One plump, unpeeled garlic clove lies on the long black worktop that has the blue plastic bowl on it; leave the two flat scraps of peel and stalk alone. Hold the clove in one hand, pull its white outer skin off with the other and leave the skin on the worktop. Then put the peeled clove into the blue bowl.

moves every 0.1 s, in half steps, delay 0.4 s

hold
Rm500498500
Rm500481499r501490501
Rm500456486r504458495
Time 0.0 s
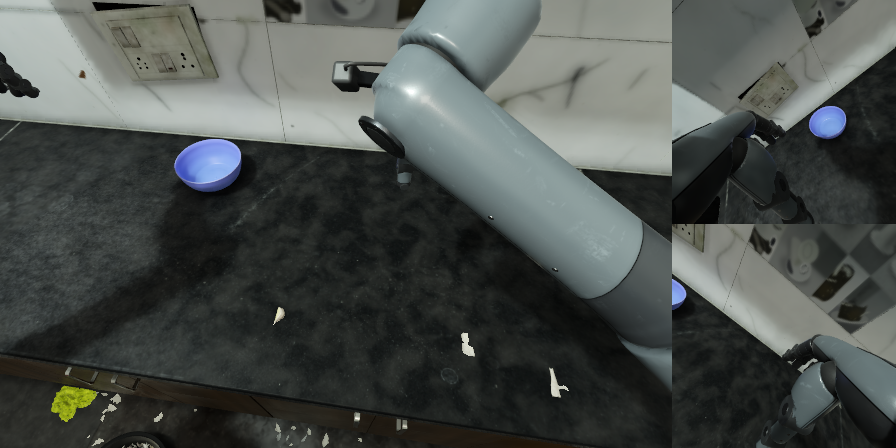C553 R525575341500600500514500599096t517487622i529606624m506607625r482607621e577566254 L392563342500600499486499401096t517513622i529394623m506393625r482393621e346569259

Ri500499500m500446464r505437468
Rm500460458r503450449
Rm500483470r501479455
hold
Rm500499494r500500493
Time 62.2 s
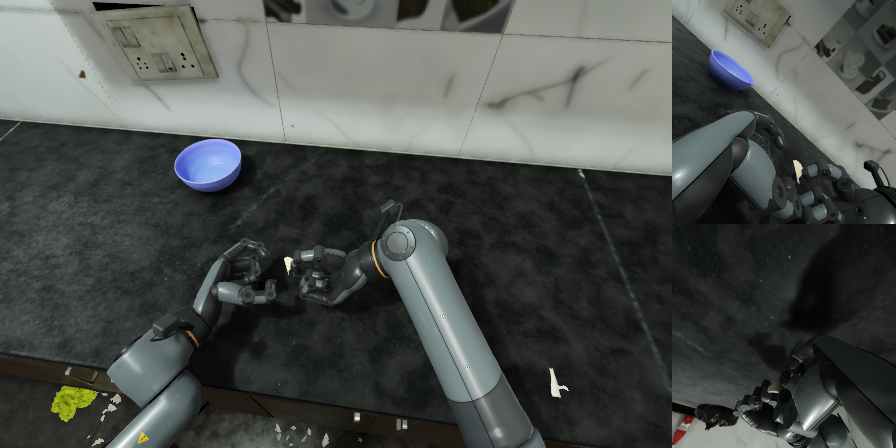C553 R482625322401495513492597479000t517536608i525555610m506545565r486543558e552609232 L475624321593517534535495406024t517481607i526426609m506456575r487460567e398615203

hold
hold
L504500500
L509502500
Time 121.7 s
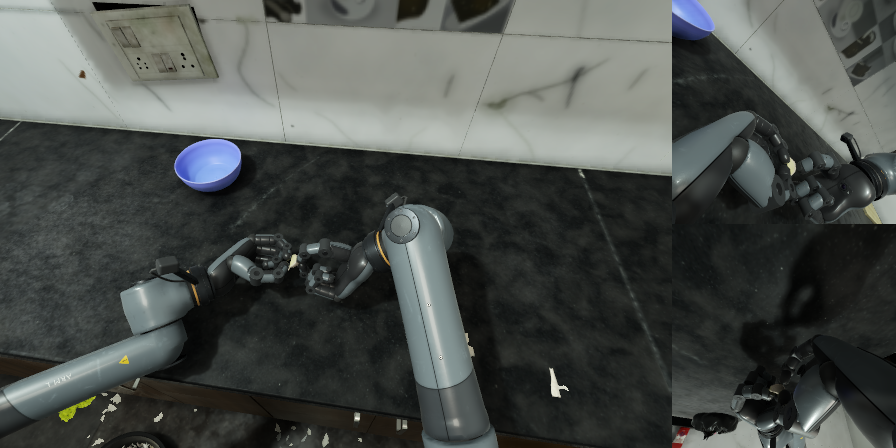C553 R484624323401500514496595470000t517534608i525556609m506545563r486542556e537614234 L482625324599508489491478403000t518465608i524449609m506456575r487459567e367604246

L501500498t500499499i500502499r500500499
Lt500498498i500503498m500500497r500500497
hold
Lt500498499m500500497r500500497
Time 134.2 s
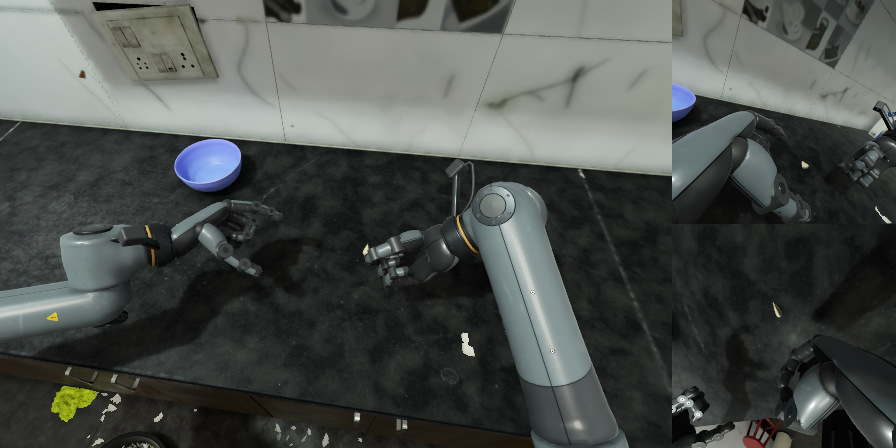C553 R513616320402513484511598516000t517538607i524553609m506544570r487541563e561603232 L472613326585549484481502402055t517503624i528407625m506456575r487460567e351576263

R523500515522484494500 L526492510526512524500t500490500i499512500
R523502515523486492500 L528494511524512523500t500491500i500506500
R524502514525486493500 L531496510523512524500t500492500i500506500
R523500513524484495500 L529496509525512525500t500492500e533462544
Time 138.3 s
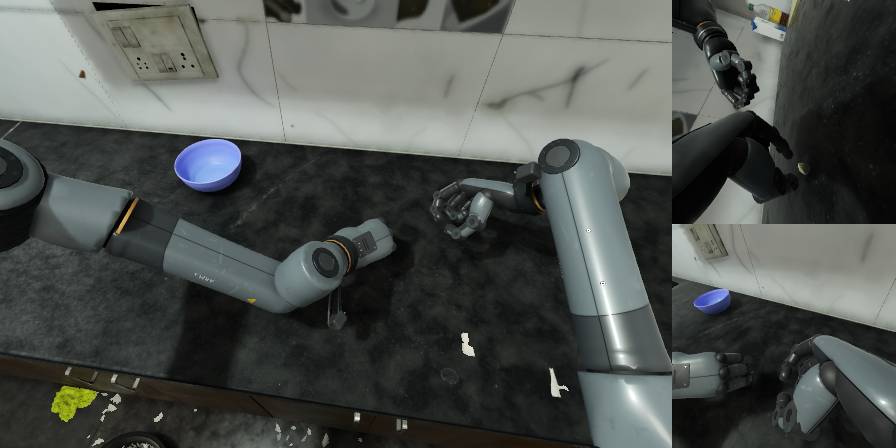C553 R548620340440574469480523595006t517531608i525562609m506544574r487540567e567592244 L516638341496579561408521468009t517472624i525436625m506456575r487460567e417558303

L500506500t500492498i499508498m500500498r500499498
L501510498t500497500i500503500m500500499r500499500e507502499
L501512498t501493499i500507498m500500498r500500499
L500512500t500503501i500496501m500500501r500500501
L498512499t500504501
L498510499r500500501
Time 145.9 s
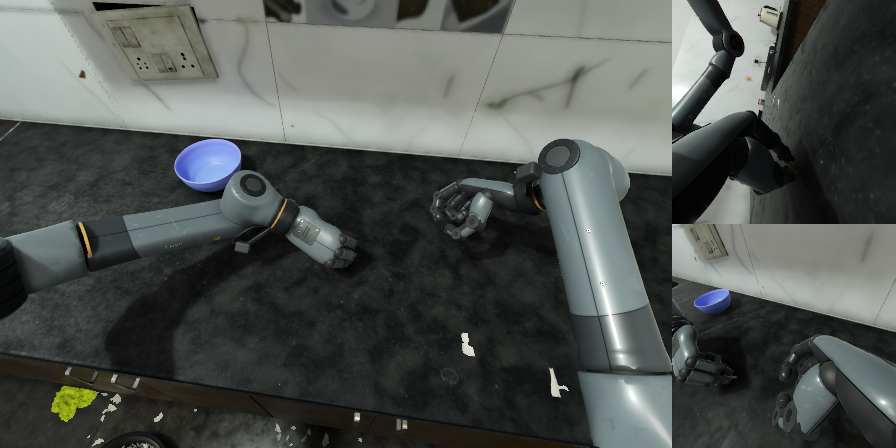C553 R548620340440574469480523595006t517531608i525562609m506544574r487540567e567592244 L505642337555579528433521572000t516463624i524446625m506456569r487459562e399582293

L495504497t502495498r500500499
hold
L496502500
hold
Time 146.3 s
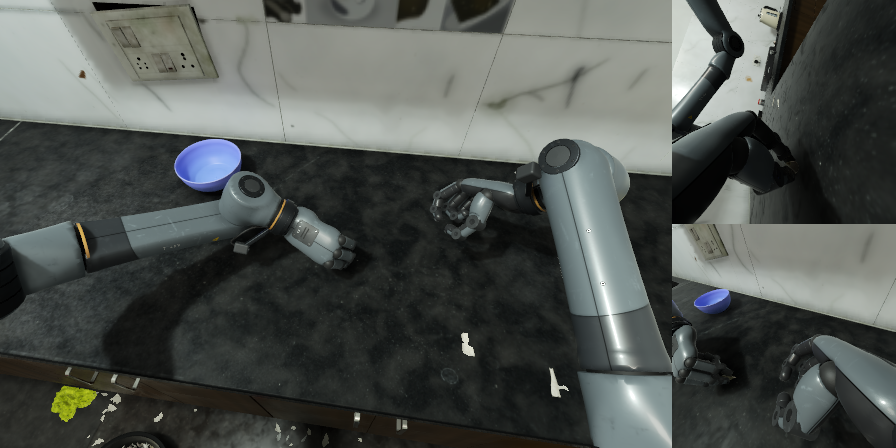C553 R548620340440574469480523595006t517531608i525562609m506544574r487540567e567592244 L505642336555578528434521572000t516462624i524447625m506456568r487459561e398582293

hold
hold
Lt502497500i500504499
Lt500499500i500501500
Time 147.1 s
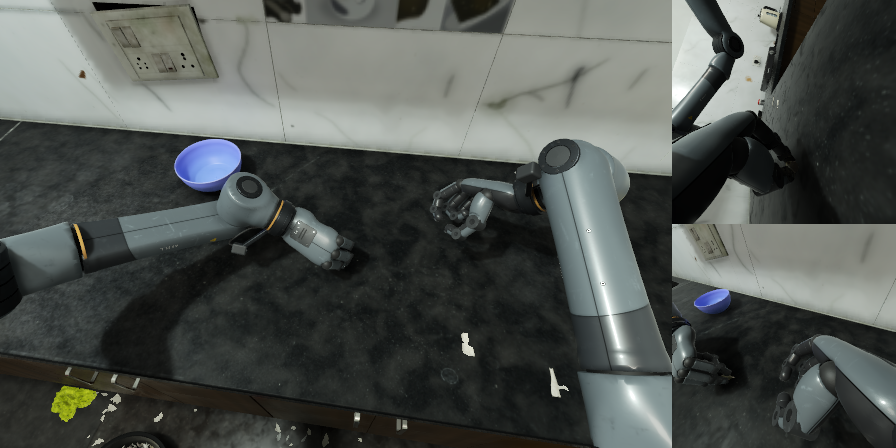C553 R548620340440574469480523595006t517531608i525562609m506544574r487540567e567592244 L504642336555578528433521572000t515462623i524446626m506456567r487459560e397583293

Lt501504500i500496500
Lt501502500i501495500
Lt501500500i500496500
Lt500498500i500496500
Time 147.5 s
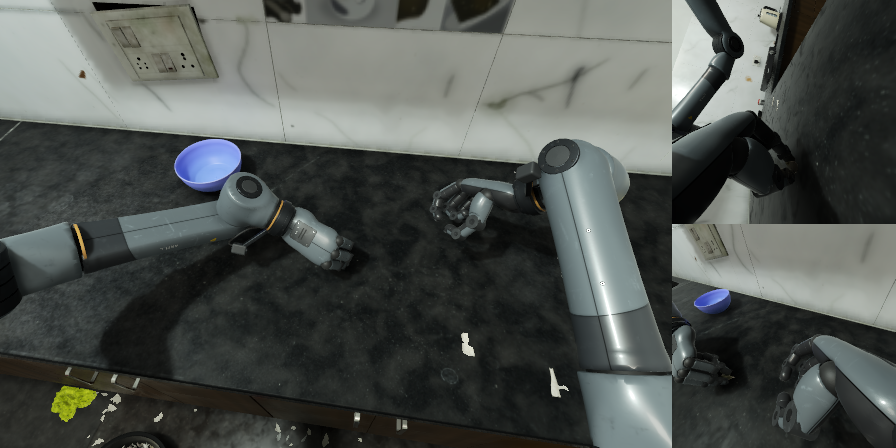C553 R548620340440574469480523595006t517531608i525562609m506544574r487540567e567592244 L504642336555579528433521572000t515465623i524445626m506456567r487459560e397583293

hold
Li500501500
L500498500t500499499
Lt500499500i500502500
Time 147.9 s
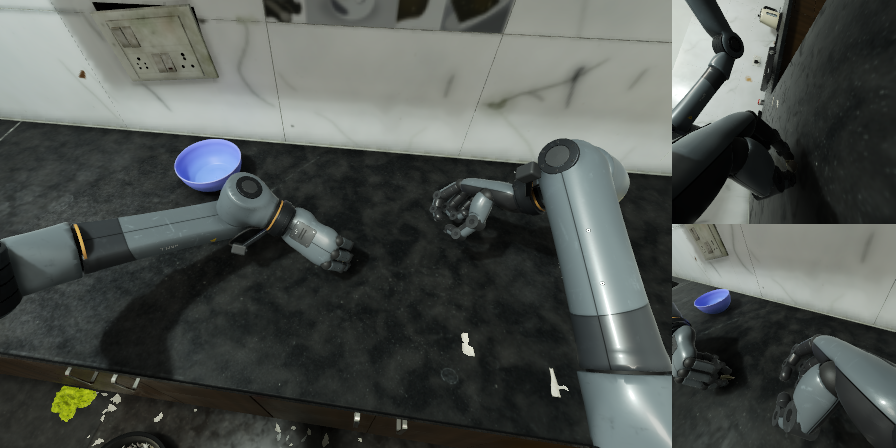C553 R548620340440574469480523595006t517531608i525562609m506544574r487540567e567592244 L504642336555579528433521572002t515467623i525440625m506456567r487459560e397583293

Lt500501500i500499500m500500502r500500501
Lt501501501i500499500m500500504r500501504
Lm500500505r500501505
R495502502t501501500i500499500 L500500500498500503500t501501500m500500505r500501504
R485506506t501504499i500497499m500500499r500500499 L502498501493500508500i500501500r500500503
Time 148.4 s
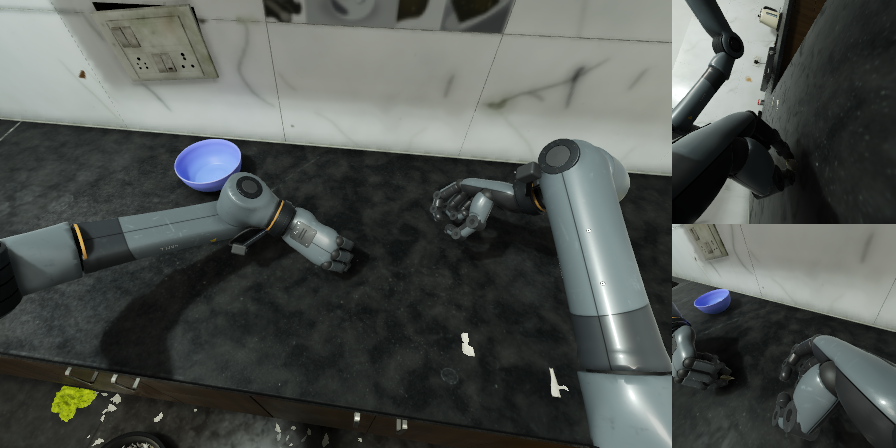C553 R548620340440574469480523595006t517531608i525562609m506544574r487540567e567592244 L504642336555579528433521572000t515465623i525441625m506456567r487459560e397583293

R476512510t500501500i500499500m500500501r500500501 L503498502489500512500
R467516514m500500501r500500501 L503498502482502515500
R461518517 L503498504479502521500
R458518518 L503498504478502522500
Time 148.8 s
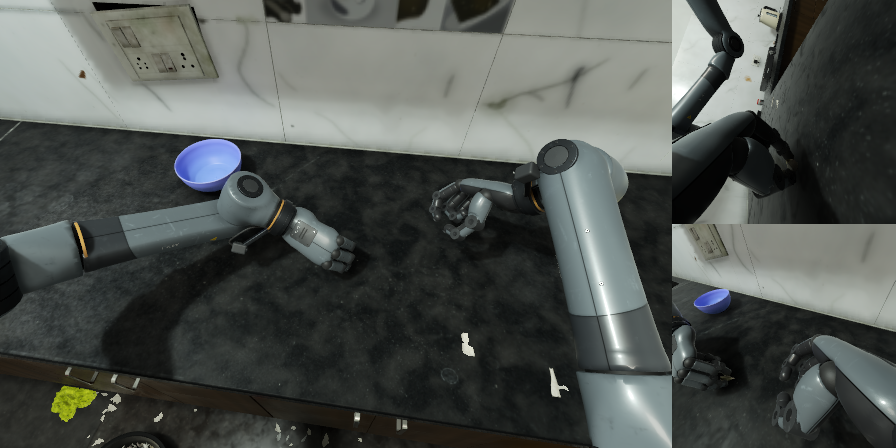C553 R547620340440574469480523595005t517531608i525561609m506544574r487540567e567592244 L504642336554580527433521571001t516466623i525440625m506456574r487460565e397582293

R459520516 L503498504479502521500
R459520516 L503498502479502521500t501501501
R459520516 L505498503479502521500
R458520518 L505500503478502522500
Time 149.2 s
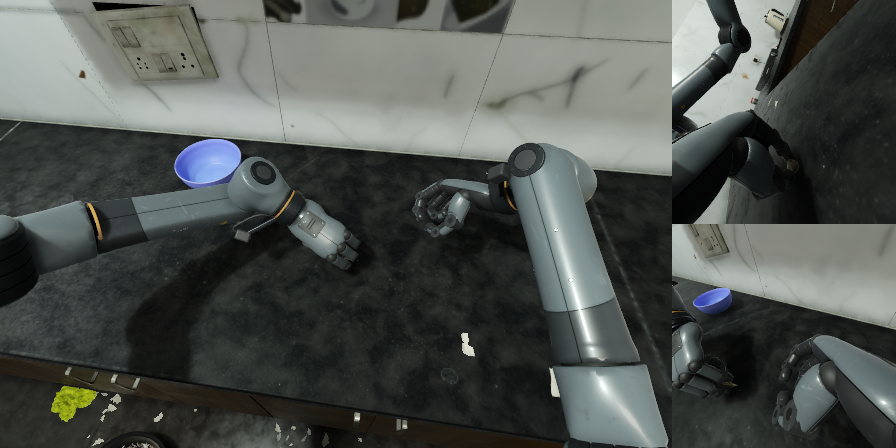C553 R540624344440574469480523595004t517532608i525560609m506544575r487540567e564593246 L504642336543589515431521569001t516466623i525441625m506456574r487460566e404578296

R463518516 L503500502482502520500t502501500
R474512510 L502500501488500514500
R484506505 L502500501492500509500
R492502502 L500500500
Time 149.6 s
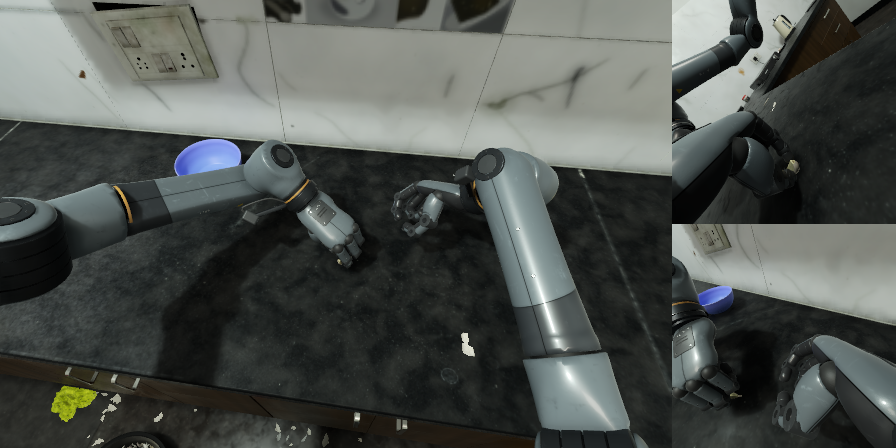C553 R531628347440574469479523595004t517532608i525560609m506544575r487540567e560595249 L504641337529596500429522567001t516466624i525441625m506456574r487460566e416574298

hold
Lt499500500
hold
hold
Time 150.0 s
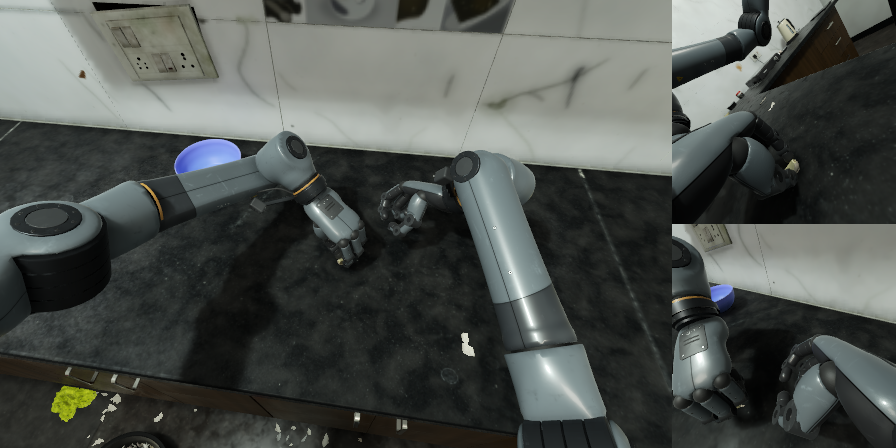C553 R525631349440574469479523595004t517532608i525560609m506544575r487540567e557596251 L505641337519598491427520566002t518467624i525441625m506456574r487460566e429573296

Lt499496500i499506500
hold
Lt500495500i499507499
Lt500495500i499505499
Lt501497499i500505498
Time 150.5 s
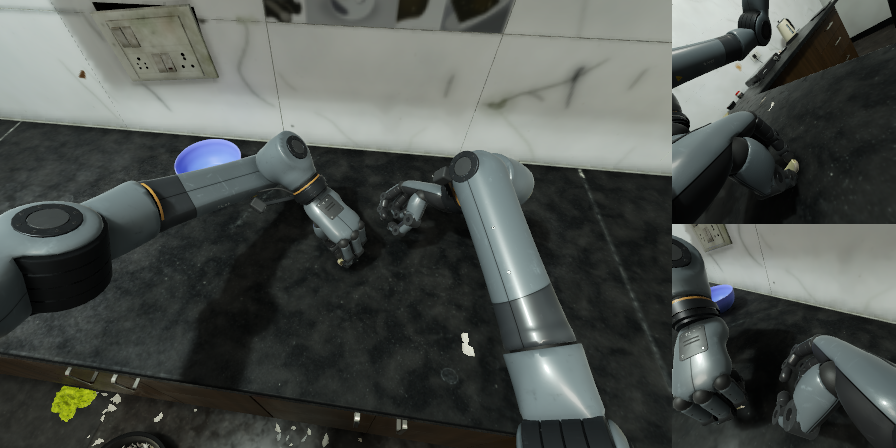C553 R525631349440574469480523595004t517532608i525560609m506544575r487540567e557596251 L504642337519598491427520566002t517467624i525441625m506456574r487460566e429573296

Lt501496498i500505498m500500498r500500498
Lm500500497r500500497
Lm500500497r500500497
Lm500500497r500500497
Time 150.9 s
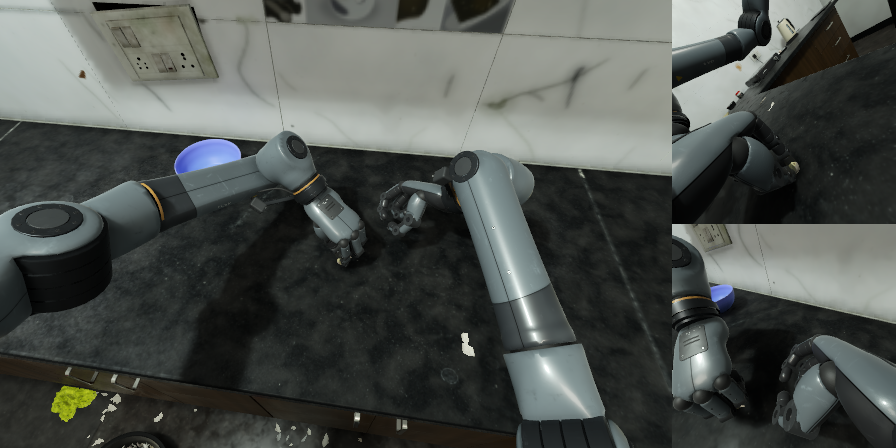C553 R525631349440574469480523595004t517532608i525560609m506544575r487540567e557596251 L504641337519598491427520566000t516463624i524446626m506456574r487460566e429573296

hold
hold
hold
hold
hold
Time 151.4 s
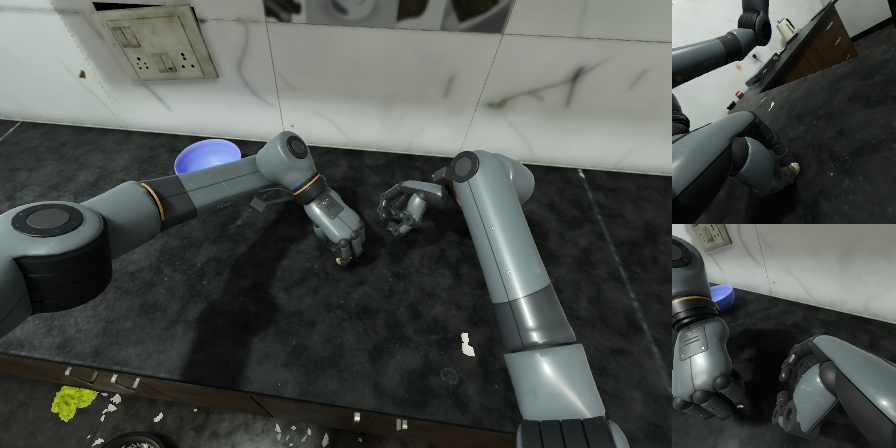C553 R526631349440574469480523595004t517532608i525560609m506544575r487540567e557596251 L504642337519598491427520566000t516463623i524447625m506456571r487459563e429573296

L498500499504500493500
L497498498510500487500
L494496499512498482500
L495496497515498477500
L495496497518498476500
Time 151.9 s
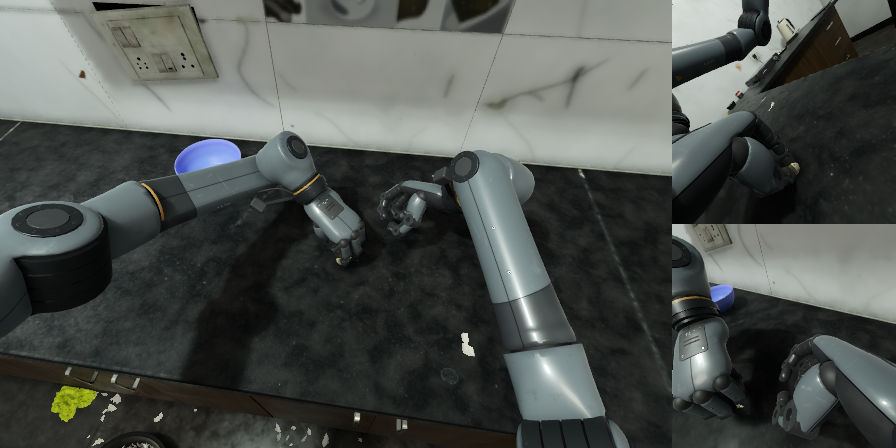C553 R526631349440574469480523595004t517532608i525560609m506544575r487540567e557596251 L505642337520598492428520566000t516463623i524447625m506456570r487460562e429573296

L495496497518498476500
L495500497516498475500
L493502496515500477500
L493502496515500477500
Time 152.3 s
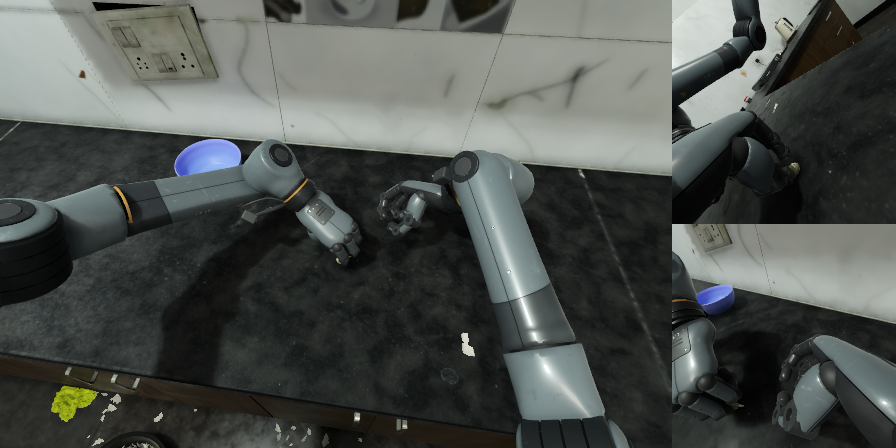C553 R525631350440574469480523595004t517532608i525560609m506544575r487540567e557596251 L504641336534594502430524567000t516463623i524447625m506456570r487460562e416574298

L495502497515498477500
L497502496512498482500
L497502498509500489500
hold
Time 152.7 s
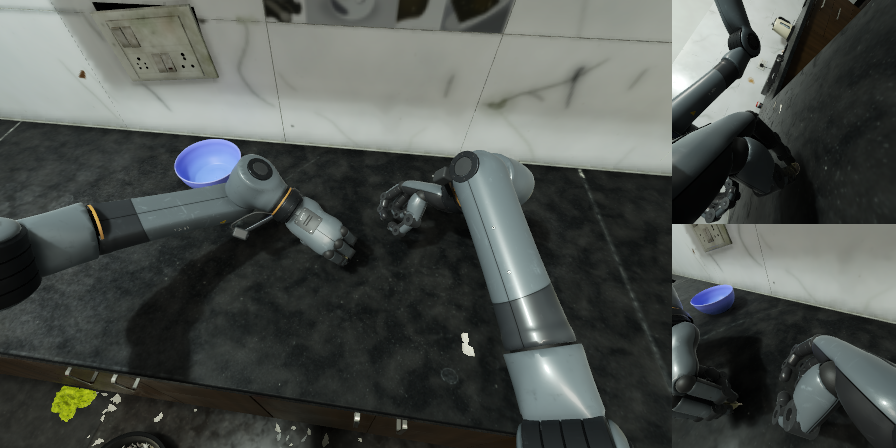C553 R526631349440574469480523595004t517532608i525560609m506544575r487540567e557596251 L503640336550585514434527570000t516463623i524447625m506456570r487460562e404578296

L500500500501500498500
hold
hold
L500500500
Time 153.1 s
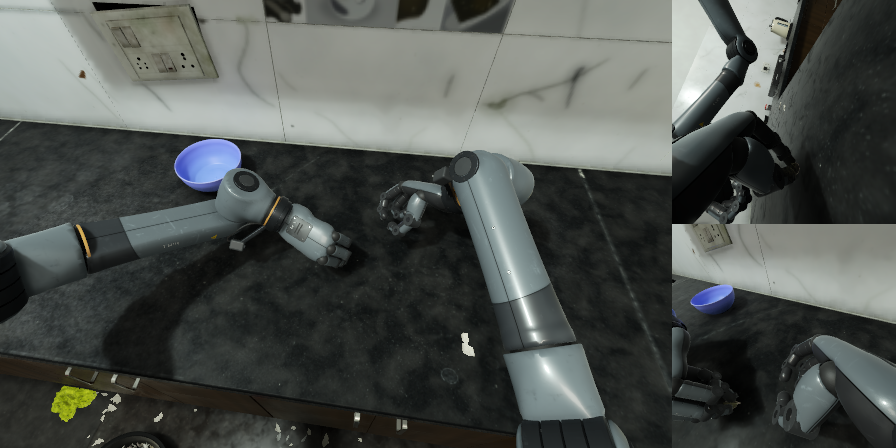C553 R525631349440574469480523595004t517532608i525560609m506544575r487540567e557596251 L503640336560578521437529572000t516463623i524447625m506456570r487460562e399583292

L500504500
L500506500
L501506498
L500506500
L500500500
hold
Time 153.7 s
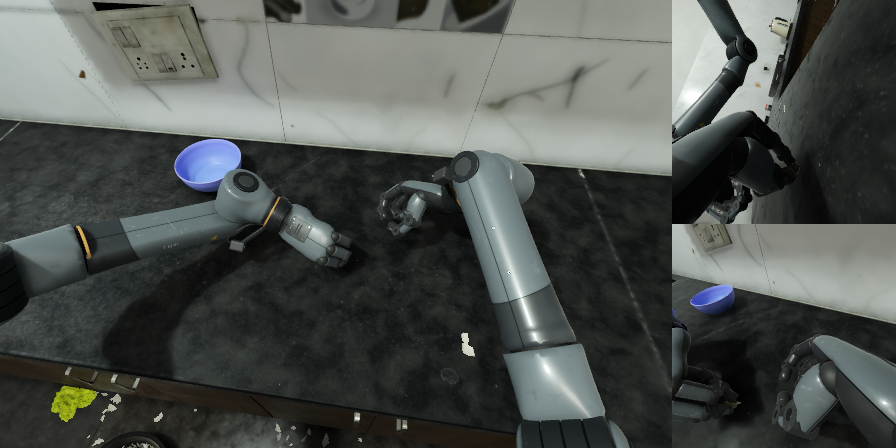C553 R526631349440574469480523595004t517532608i525560609m506544575r487540567e557596251 L503641336560577521437529572000t516463623i524447625m506456570r487460562e399584292

hold
L500500500
hold
hold
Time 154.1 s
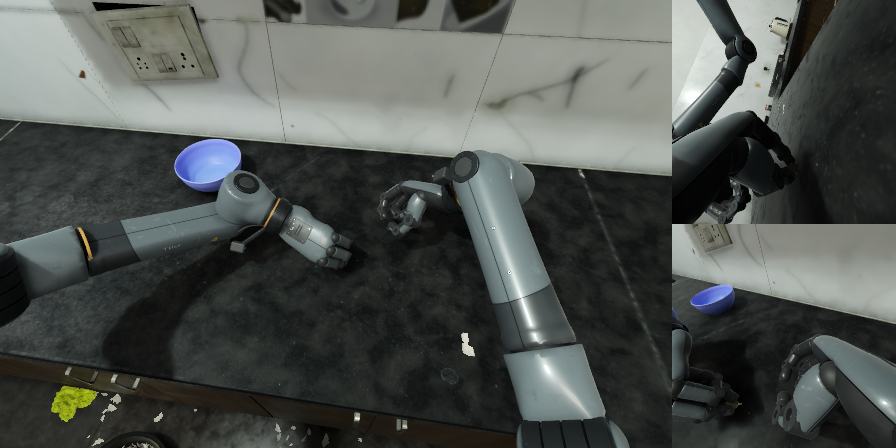C553 R525631349440574469480523595004t517532608i525560609m506544575r487540567e557596251 L503641336560577521437529572000t516463623i524447625m506456570r487460562e399584292

hold
Rt500499502i500502504
Rt500490510i501513513
Rt500477515i503530516
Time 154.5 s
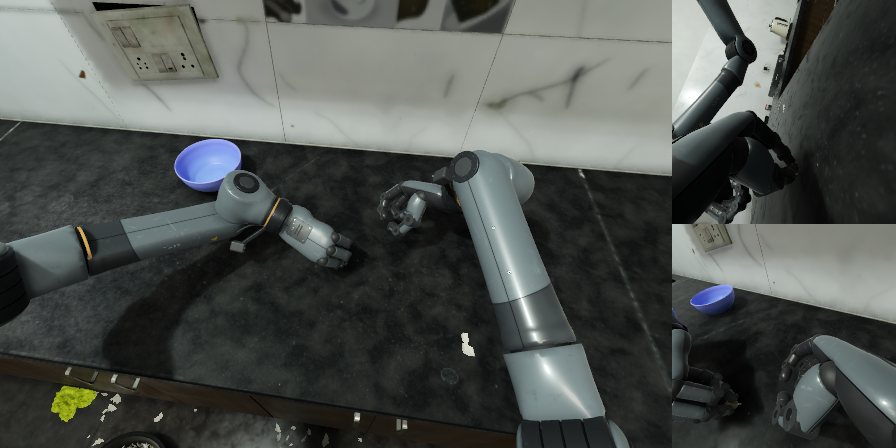C553 R526631349440574469480523595004t517532608i525560609m506544575r487540567e557596251 L503641336560577521437529572000t516463623i524447625m506456570r487460562e399584292

Rt500462512i503535510
Rt500467504i502526501
Rt500482499i501512498
Rt500492498i500506498
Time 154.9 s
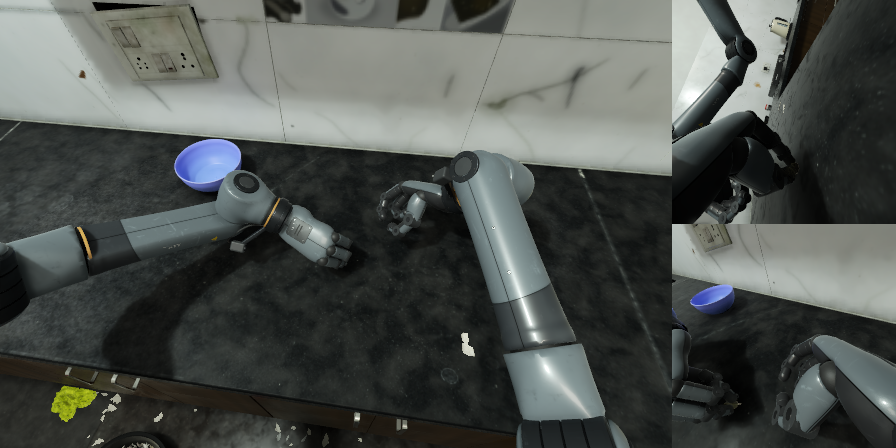C553 R526631349440574469480523595009t517529612i525565615m506544575r487540567e557596251 L503641336560577521437529572000t516463623i524447625m506456570r487460562e399584292

hold
hold
R495502497500502500500t500509501i499496500
R491506495503504499500t500515502i499490501
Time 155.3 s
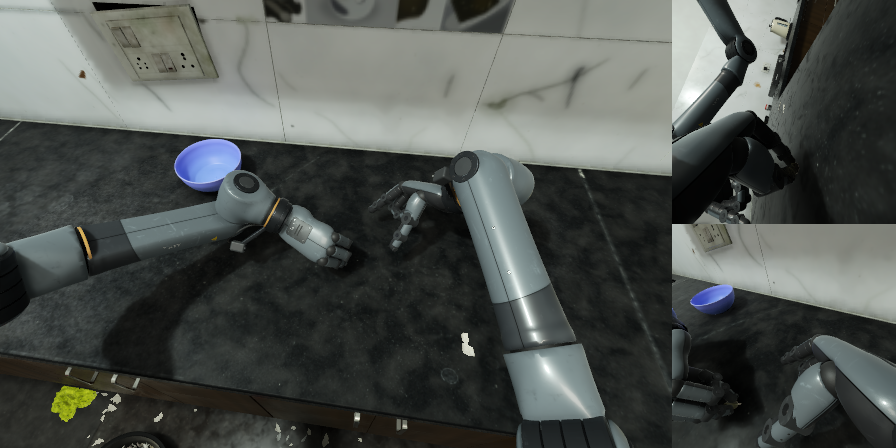C553 R526631349440574469480523595064t517491623i528600625m506544575r487540567e557596251 L503641336560577521437529572000t516463623i524447625m506456570r487460562e399584292

R489508491503504499500t500516501i499490500
R489506491502504501500t500512500i499492499
R490506494502504501500t500511500i499492499
R490508494503504499500t500513500i499489500
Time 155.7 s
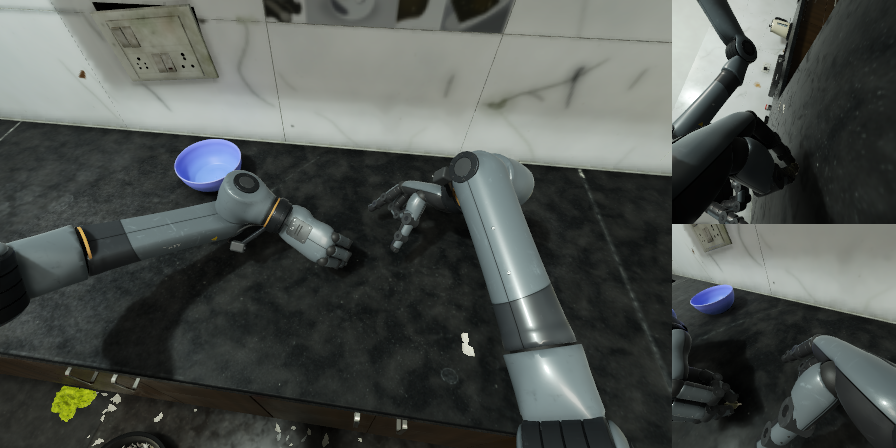C553 R525631349440574470480523595066t517490623i529602625m506544575r487540567e557596251 L503641336560577521437529572000t516463623i524447625m506456570r487460562e399584292

R490506494503504499500t500513500i499488500
R491506492503504499500i499488500
R490506494502504501500t500502500
R490508494502504501500m500500499r500500499
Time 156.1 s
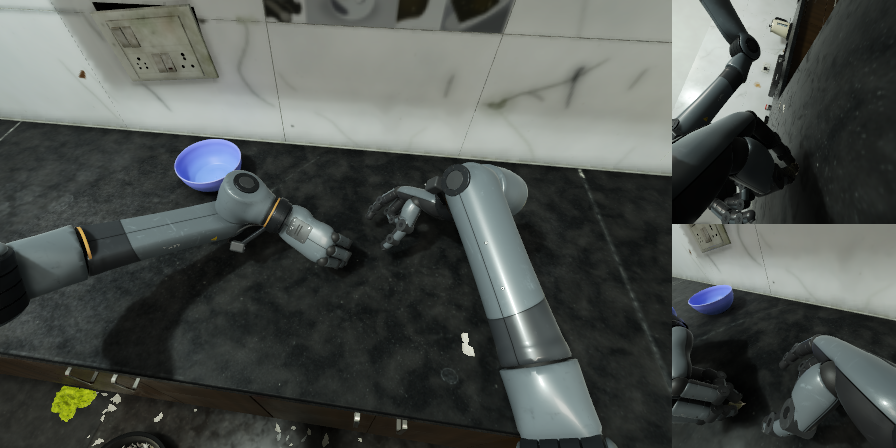C553 R523633348439575473483522596042t517508624i527589625m506544575r487540567e556599248 L503641336560577521437529572000t516463623i524447625m506456570r487460562e399584292

R491508492503504499500t500498500i500498500 Lt503497500m500500499r500499499
R489506491503504499500t500503500i500496500
R488506493503504499500i500495499
R490508494502504501500t500502500i500498500m500500501
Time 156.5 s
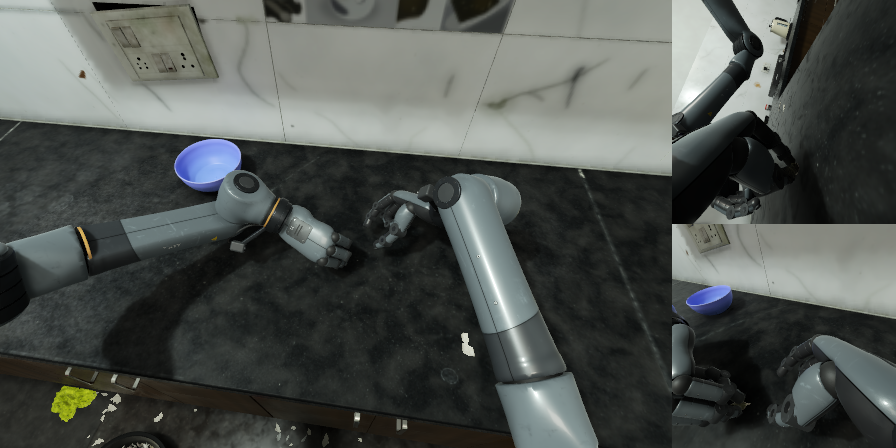C553 R521634347439575476486520597022t517520624i526574625m506544575r487540567e556601245 L503641336560577521437529572000t516463623i524447625m506456570r487460562e399584292

R490508494502504501500t500502500i500498500
R491506492501504498500t501506499i500495499m500500498r500500498
Rt500501500i500501500m500500499r500500501
R498500499500502500500i500502500m500500501r500500501
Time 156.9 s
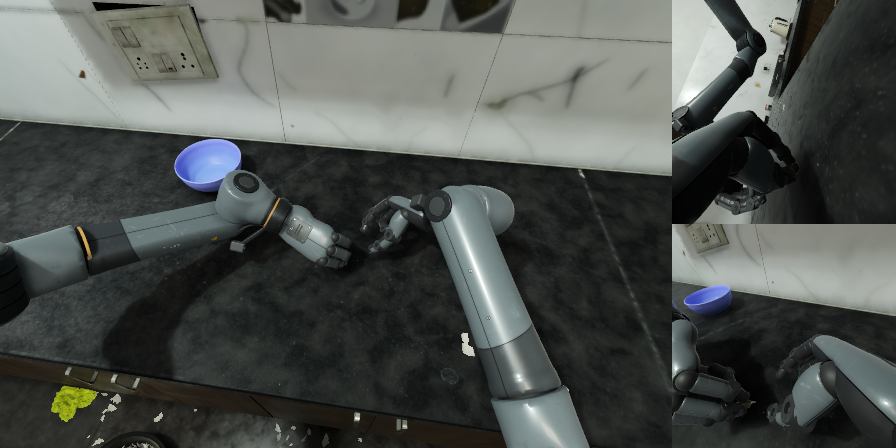C553 R518636345438576479489518598019t517521624i526570625m506544574r487540566e555603241 L503641336560577521437529572000t517463624i524447625m506456569r487459561e399584292

Ri500503501m500500501
hold
R500502500t500503500i500498500
R497504498t500506500i500494500
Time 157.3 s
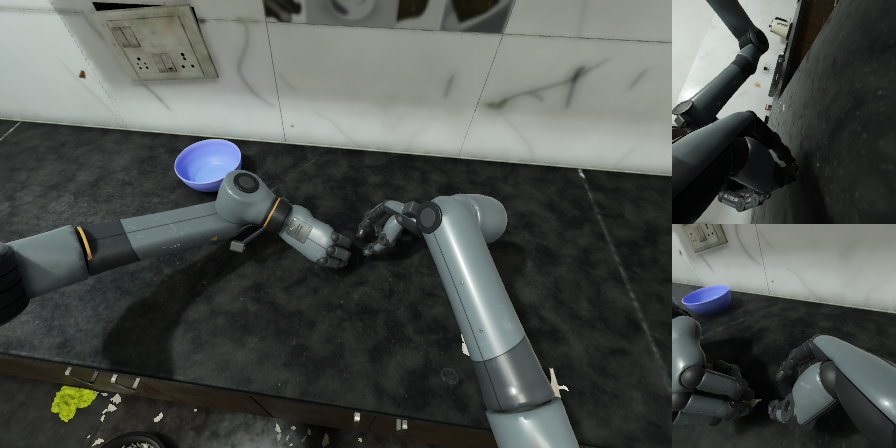C553 R516637344438576482492517598014t517525623i525567624m506544574r487540566e555604239 L503641336560577521437529572000t517463624i524447625m506456569r487459561e399584292

R495506497t500506500
R495506497t500505500i500495500
R495506497t500505500i500495500
R494508499502500501500t500504499i500495499r500500499
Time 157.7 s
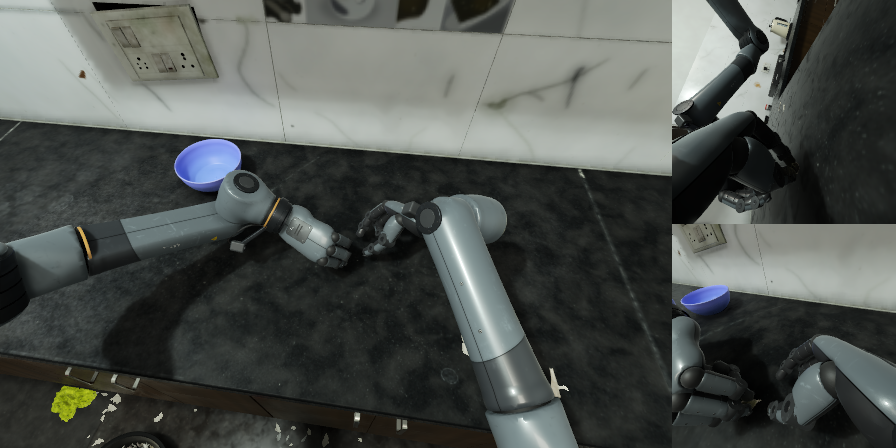C553 R516637344438576482492517598017t517524624i526569625m506544575r487540567e554605239 L503641336560577521437529572000t517463624i524447625m506456569r487459561e399584292

R492508498t500502500i500498500r500499500
R493506496t500503499i500497499r500500499
R495506497t500506498i499494498m500500497r500500498
R497504498t500499500i500501500m500500501r500501500
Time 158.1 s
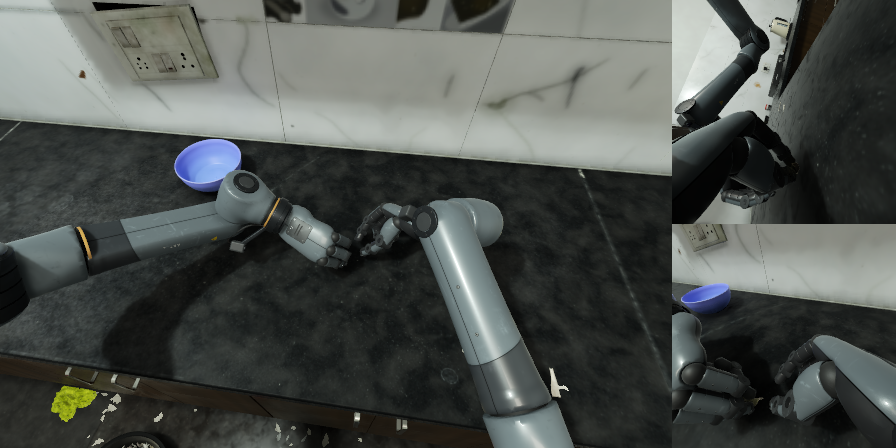C553 R515638343438576482492517598006t517531624i525562625m506544575r487540567e554605238 L503641336560577521437529572000t517463624i524447625m506456569r487459561e399584292

Ri500503501m500500501r500500501 Lt501496499
hold
hold
R500502500
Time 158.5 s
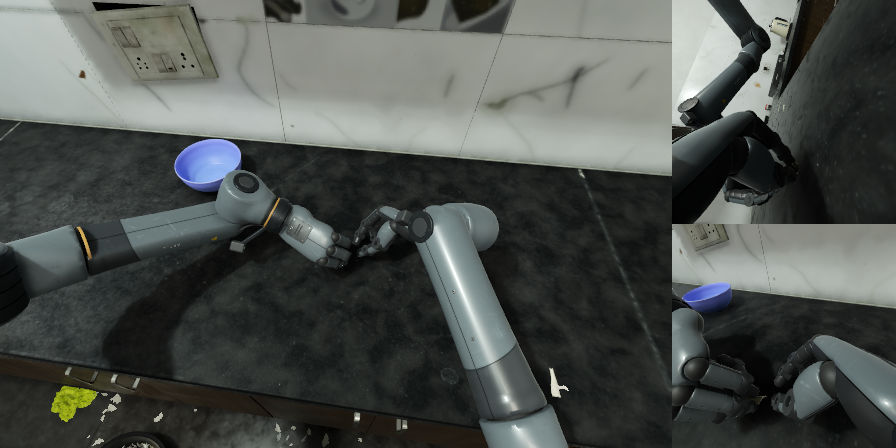C553 R514640343438576483492516598000t517535623i524557624m506544574r487540565e553606237 L503641336560577521437529572000t517463624i524447625m506456569r487459561e399584292

R500506500
R500510500
R500510500
R500508500
